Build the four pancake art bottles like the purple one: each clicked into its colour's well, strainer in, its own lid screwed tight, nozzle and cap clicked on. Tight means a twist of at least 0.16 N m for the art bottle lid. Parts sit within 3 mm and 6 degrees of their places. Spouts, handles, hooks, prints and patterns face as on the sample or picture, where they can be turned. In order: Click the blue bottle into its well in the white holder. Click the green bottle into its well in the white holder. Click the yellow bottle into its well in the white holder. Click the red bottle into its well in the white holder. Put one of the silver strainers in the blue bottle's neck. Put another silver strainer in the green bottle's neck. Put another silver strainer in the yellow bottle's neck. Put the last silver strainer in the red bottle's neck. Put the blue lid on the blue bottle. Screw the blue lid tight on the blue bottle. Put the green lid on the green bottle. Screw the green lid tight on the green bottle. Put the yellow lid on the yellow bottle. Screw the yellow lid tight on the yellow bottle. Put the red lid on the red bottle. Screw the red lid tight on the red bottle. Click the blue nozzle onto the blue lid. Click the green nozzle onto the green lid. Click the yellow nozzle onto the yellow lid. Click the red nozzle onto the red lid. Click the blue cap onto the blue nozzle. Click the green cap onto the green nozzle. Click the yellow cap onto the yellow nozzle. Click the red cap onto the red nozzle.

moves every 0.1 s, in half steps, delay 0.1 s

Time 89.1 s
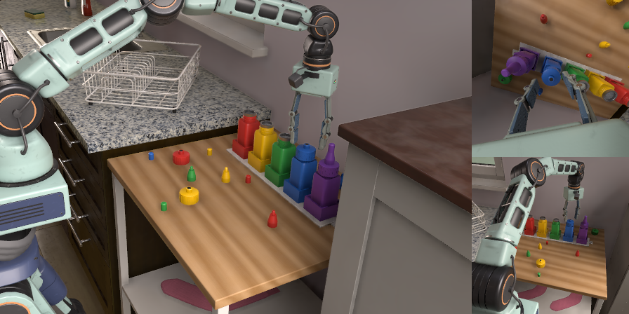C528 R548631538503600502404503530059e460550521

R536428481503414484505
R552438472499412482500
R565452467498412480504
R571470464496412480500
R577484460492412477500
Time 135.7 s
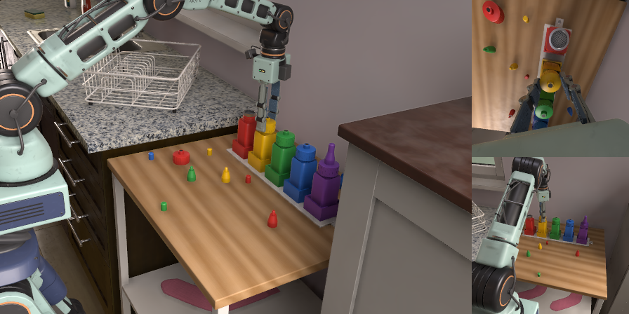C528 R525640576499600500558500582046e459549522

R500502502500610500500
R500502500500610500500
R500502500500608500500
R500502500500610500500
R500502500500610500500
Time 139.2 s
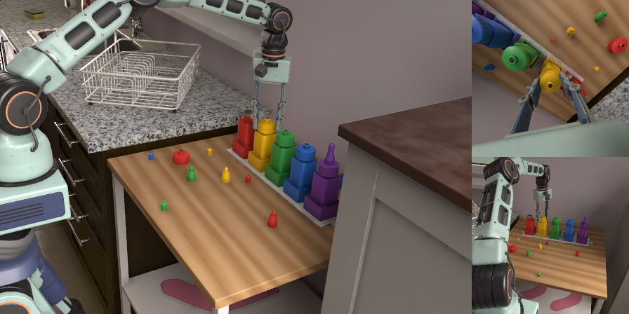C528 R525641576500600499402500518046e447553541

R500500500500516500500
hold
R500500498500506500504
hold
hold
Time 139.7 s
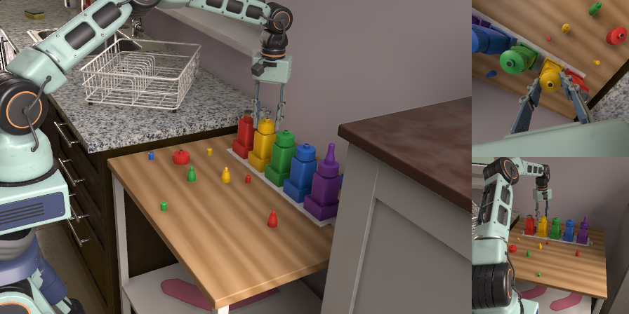C528 R525641576499600500403500526045e447554541

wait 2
R500500498500512500500
R500500498500522500500
R500500500500524500500
R500500502500520500500
R502500502500514500500
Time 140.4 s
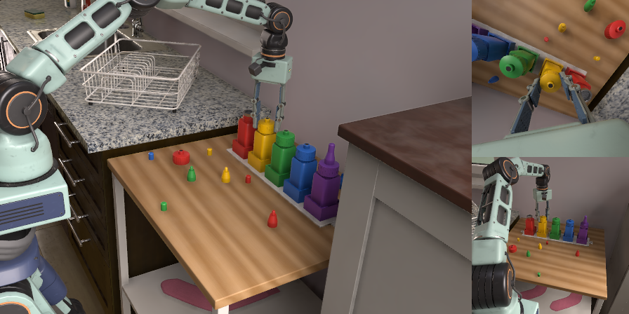C528 R525641576499600500407500536046e446554541

R502500502500508500504
hold
hold
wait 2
R502500500502504498514
hold
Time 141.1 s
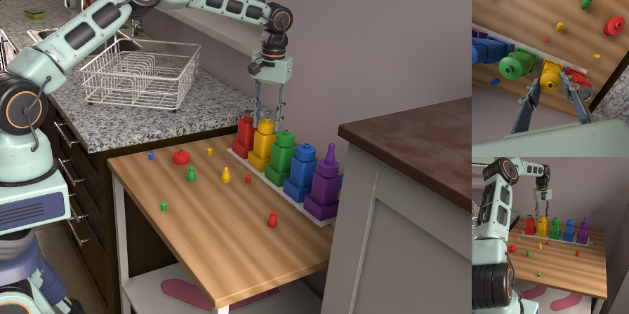C528 R525641576499600500408500539048e446554542

R498500500500502500500
hold
hold
hold
R500478500500496500500
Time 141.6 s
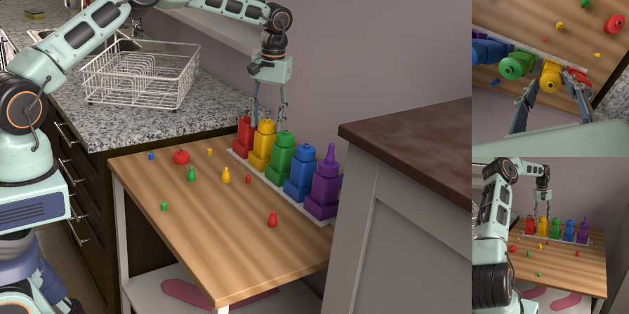C528 R525641576500600500409500540060e446554542

R496454502500486500500e490486497
R474434502500454500500
R445438506500422500500
R419468506500410500500
R401504508500406500505
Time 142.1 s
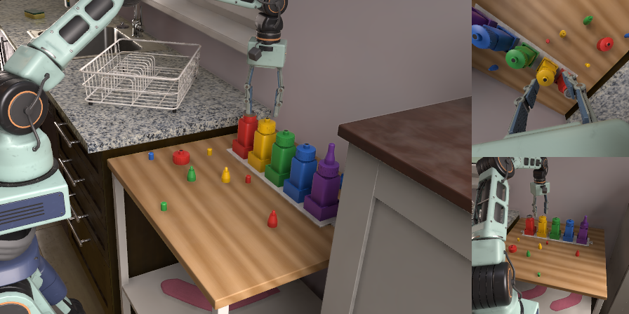C528 R517629576500600500400500500060e437541539

R397532508498406502500
R399544508498406502500
R401552506500406502500
R407554507500408502500
R407560507500404502500
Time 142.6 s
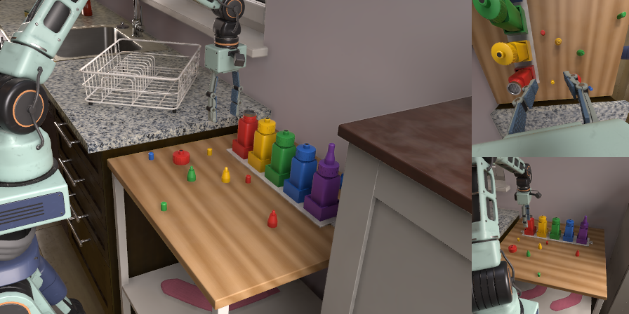C528 R490639578500600500436500423065e424529533

R409564507500404500500
R417568505500406500500
R429568504500408500500
R452564504500408502500
R474550502500414502500
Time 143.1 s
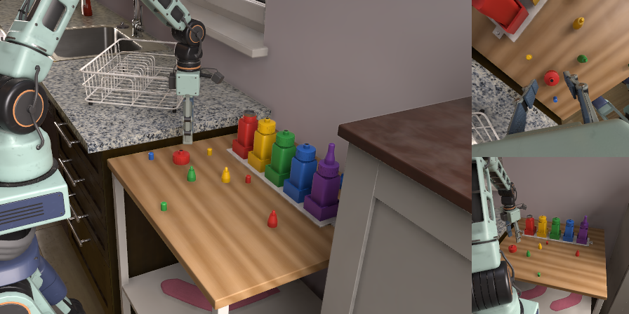C528 R468657579500600500520500402065e423528532

R490528501500446500500
R496510500
R498500500500498500500
hold
R502502500
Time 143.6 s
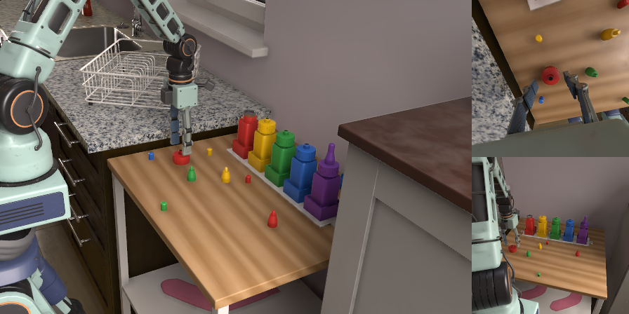C528 R465662580500600500551500414065e425529533

R502514500
R500526500
R500532500
R500532500
R500524500
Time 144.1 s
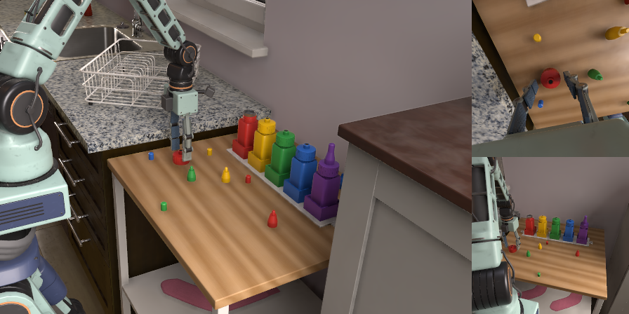C528 R465668580500600500550500414065e428532535

R500514500
hold
hold
R500500500500500500479
hold
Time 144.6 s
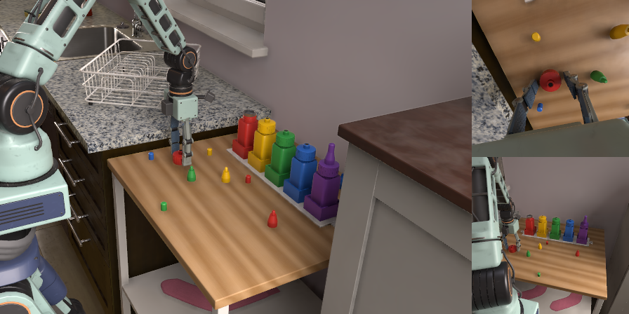C528 R465670579500600500550500414065e428533536

hold
hold
hold
hold
R502478500500486500500
R504456502500470500500
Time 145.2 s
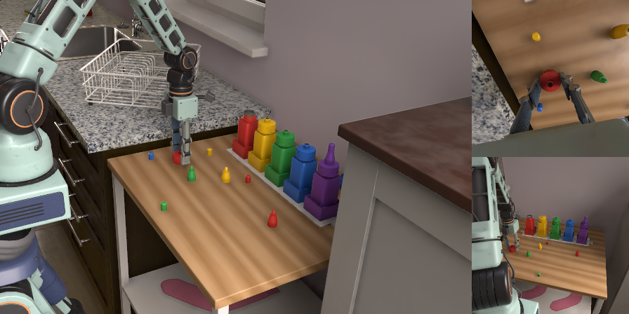C528 R465670579500600500550500414046e428533536

R512434505500444500500
R523422508500420500500
R541418511500408502500
R553422516500406502500
R565430521500406500500
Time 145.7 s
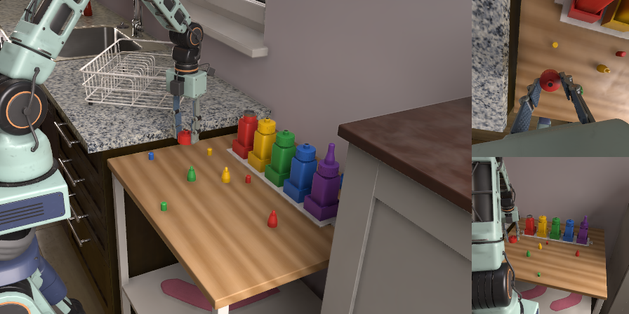C528 R472651582500600500593501463046e431527525

R572436524500406500500
R578446524500408500500
R584450525500406500500
R586456527500404500500
R586462529500406498500
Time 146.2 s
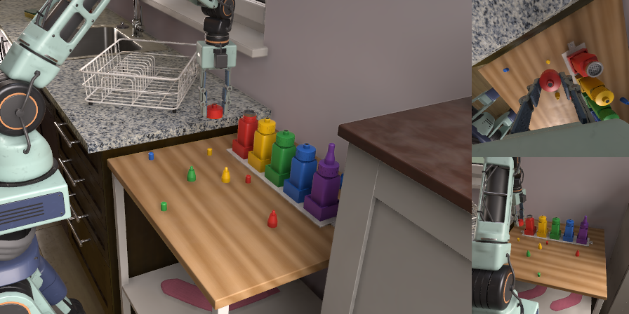C528 R493634589499600500588501548046e445535523

R586472529500408498500
R582486527500406500500
R561510519500406500500
R535528513502412498500
R513522507502444498500
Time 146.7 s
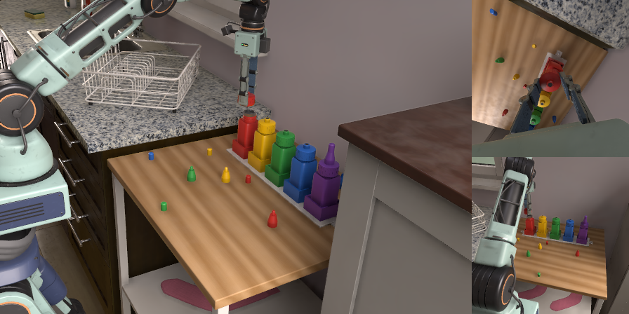C528 R513631595499600500519501598046e457553528

hold
hold
hold
hold
hold
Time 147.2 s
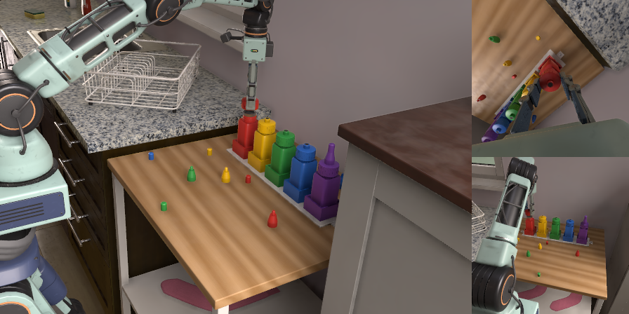C528 R514633595500600500503500600046e458553528

R500512500
R500524500
R500528500
R500524500
R500520500
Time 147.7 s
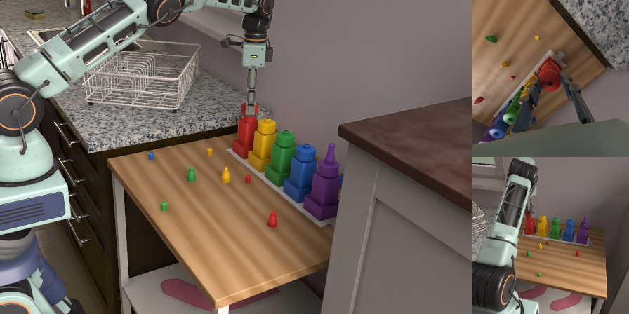C528 R513638595499600500503500600046e458554528

R502514500500506500500
R500508500500546500500
R500504500500588500500
R500504500500606500500
R500504500500610500500
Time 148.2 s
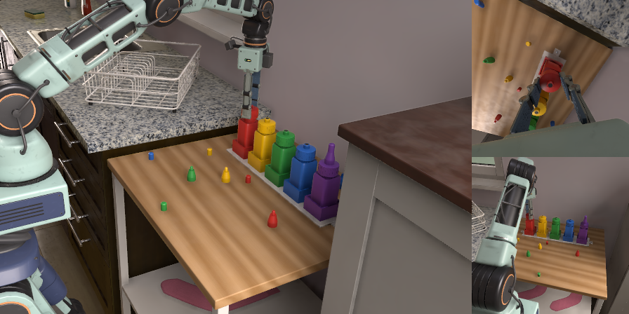C528 R514639595499600501554500584046e457554530

R500504500500612500500
R500504500500612500500
R500504500500612500500
R500504500500612500500
R500502500500612500500
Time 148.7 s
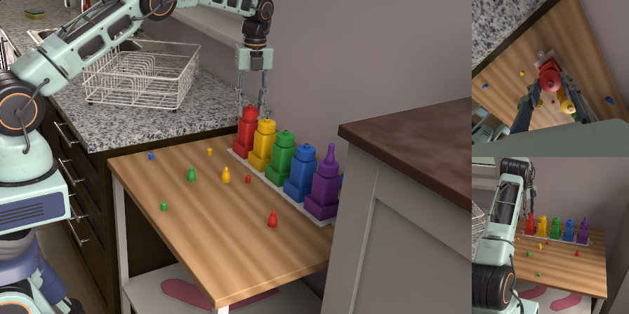C528 R514640595500600501600500508046e454552532

R500502500500612500500
R500502500500612500500
R500502500500612500500
R500502500500610500500
R500502500500610500500
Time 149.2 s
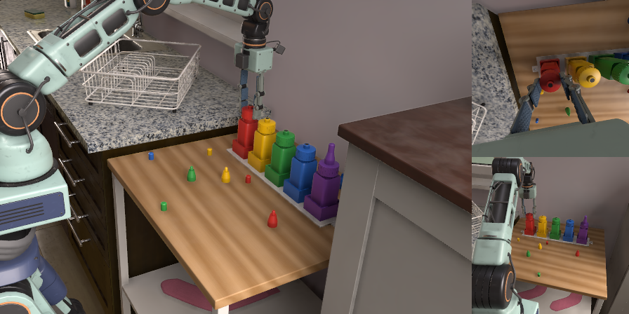C528 R514640595500600501548500412046e450552537

R500502500500612500500
R500502500500610500500
R500502500500610500500
R500502500500612500500
R500502500500610500500
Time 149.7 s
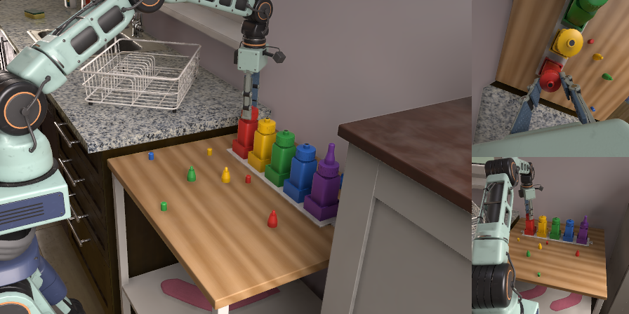C528 R514640595500600500449500414046e447553541

R500502500500612500500
R500502500500612500500
R500502500500602500500
R500502500500566500500
hold
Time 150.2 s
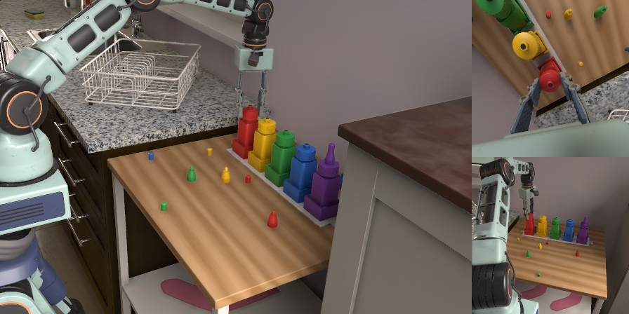C528 R514640595500600500401500484046e445554543

R500500500500504500500
hold
hold
R500500500500498500510
hold
R500500500500500500500
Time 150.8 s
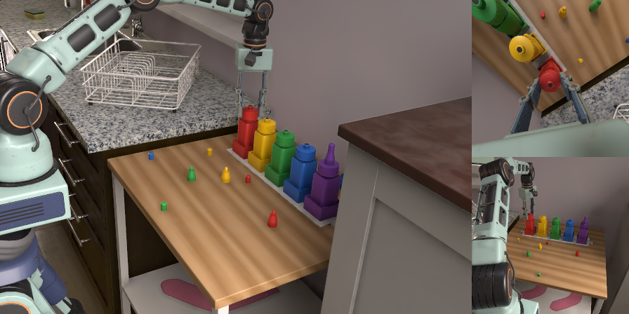C528 R514640595500600500401500488049e444554544

hold
R500500500500492500500
R500500500500454500500
R500498500500414500500
R500498502500394500500
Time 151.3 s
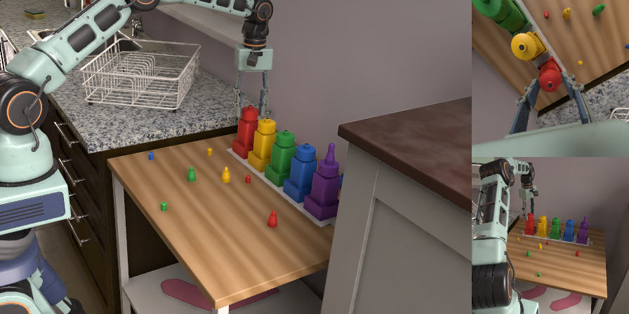C528 R514640595500600500406500465056e445554543

R500498500500390500500
R500498500500390502500
R500500500500392502500
R500502500500390500500
R500500500502390500500
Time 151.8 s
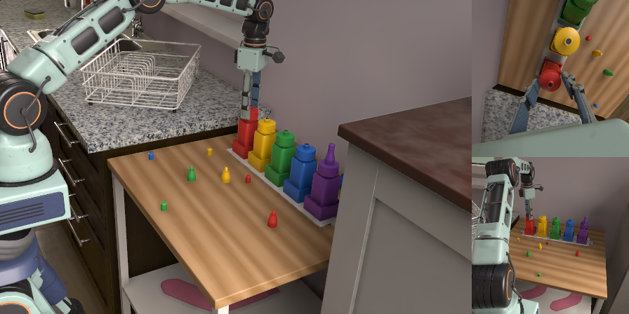C528 R514640595499600500471500404056e448553540

R498498500500392500500
R500500500500392500500e507500492
R500500502500390500500
R500500500500390500500
R500500498500390500500
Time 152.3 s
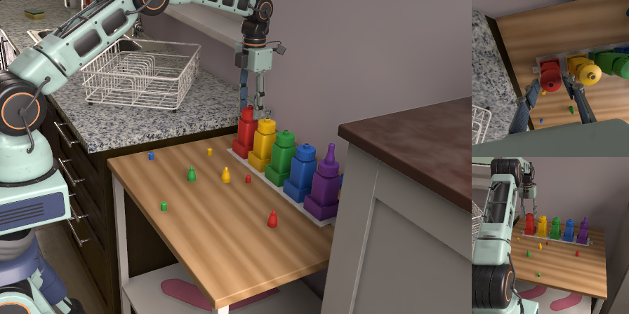C528 R513640595500600500574500433056e451552536

R500500500500390500500
R500500502500390500500
R500502500500390500500
R500502500498392500500
R500500500498390500500
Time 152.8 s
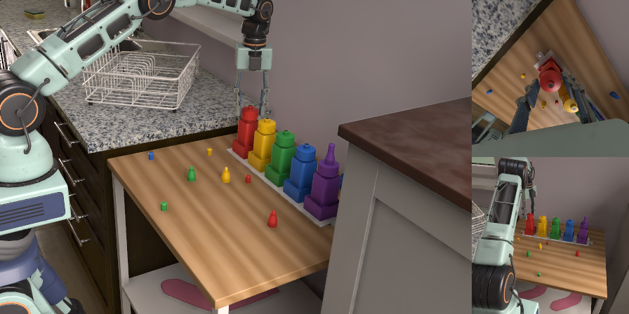C528 R513640595500600501596500528056e454553532

R500500502500390500500
R500498500500398500495
R500500498500432500500
R500500500500470500500
R500500500500492500500
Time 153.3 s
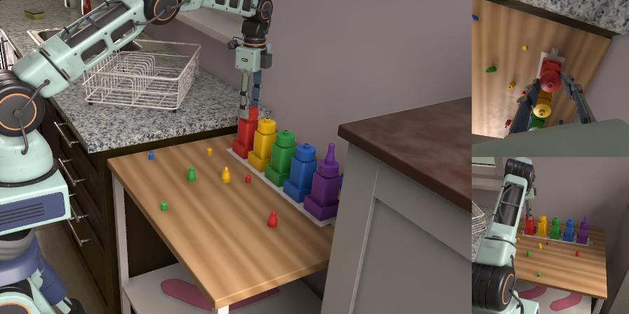C528 R513640595500600500545500589051e457554530

hold
hold
R500500500500500500494
hold
hold
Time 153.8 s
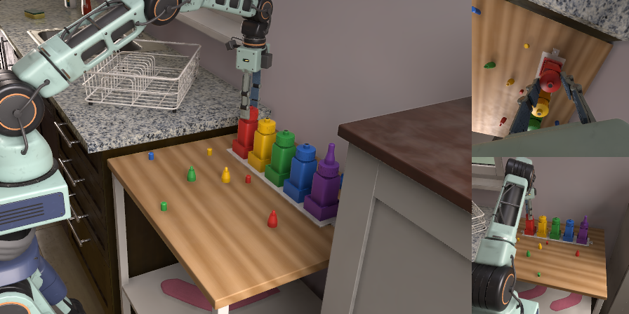C528 R513640595500600500543500590046e457554530

hold
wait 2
R500500502500546500500
R500502502500594500500
R500502502500612500500
R500502502500610500500
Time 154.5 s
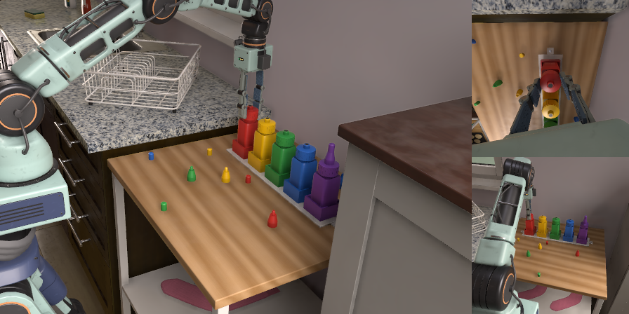C528 R513640595500600500583500555046e455554532

R502502500500612500500
R500502500500610500500
R500502500500610500500
R500502500500612500500
R500502500500612500500
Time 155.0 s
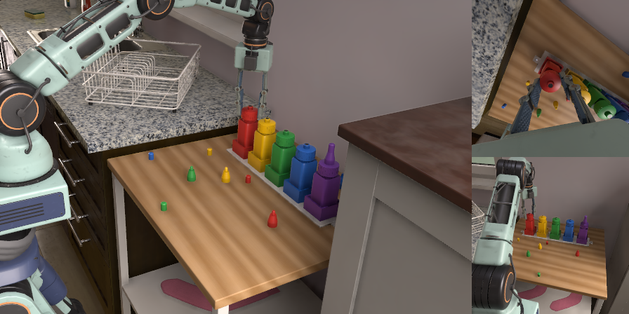C528 R514640595499600500590501456046e452553535

R500502500500612500500
R500502500500610500500
R500502500500608500500
R500502500500612500500
R500502500500610500500
